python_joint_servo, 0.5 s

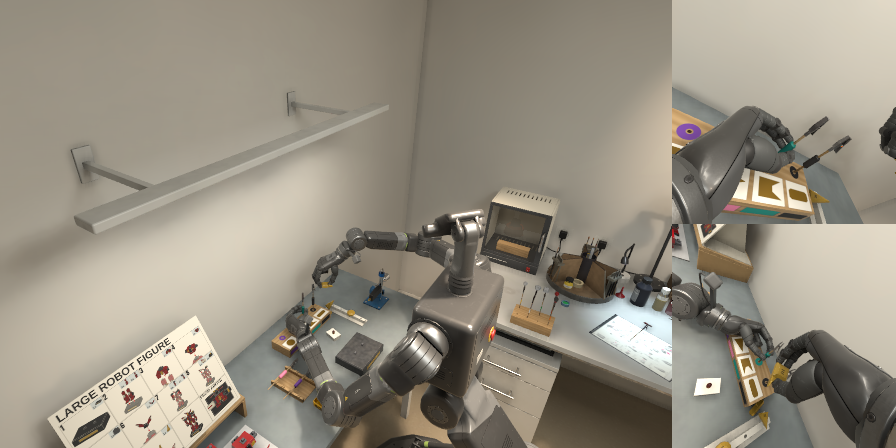R joints 72 42 -65 96 72 -59 5, 550 -115 966, 8 7 -99, 70 71 11, 22, tips 15 29 124, 24 66 126, 6 66 125, -10 41 59, -21 41 53. L joints 34 12 -46 69 48 -1 66, 611 -43 850, 29 -94 -15, -96 -29 -3, 9, tips 15 -35 125, 24 -60 126, 7 -59 126, -10 -42 58, -22 -40 53. Torso joints 295. Base. Camera -230 941 1961, 50 -72 -48, -82 -57 0
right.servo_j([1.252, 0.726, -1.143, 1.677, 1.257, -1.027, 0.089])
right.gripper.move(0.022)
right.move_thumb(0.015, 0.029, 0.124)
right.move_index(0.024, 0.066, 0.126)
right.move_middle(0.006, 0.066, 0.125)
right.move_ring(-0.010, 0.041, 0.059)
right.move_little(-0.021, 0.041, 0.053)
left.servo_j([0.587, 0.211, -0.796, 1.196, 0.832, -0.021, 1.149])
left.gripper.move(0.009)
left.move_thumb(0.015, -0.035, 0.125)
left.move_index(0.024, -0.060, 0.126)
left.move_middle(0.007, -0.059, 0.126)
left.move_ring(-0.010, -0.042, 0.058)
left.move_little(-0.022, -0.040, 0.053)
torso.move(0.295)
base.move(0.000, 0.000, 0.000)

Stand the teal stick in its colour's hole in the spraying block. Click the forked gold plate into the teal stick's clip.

right.servo_j([1.372, 0.430, -1.179, 1.319, 1.291, -1.145, -0.011])
right.gripper.move(0.007)
right.move_thumb(0.017, 0.034, 0.123)
right.move_index(0.024, 0.063, 0.125)
right.move_middle(0.006, 0.063, 0.124)
left.servo_j([0.588, 0.214, -0.798, 1.198, 0.833, -0.024, 1.150])
left.gripper.move(0.022)
left.move_thumb(0.015, -0.028, 0.125)
left.move_index(0.024, -0.066, 0.126)
left.move_middle(0.007, -0.066, 0.126)
left.move_ring(-0.010, -0.041, 0.061)
left.move_little(-0.021, -0.040, 0.055)
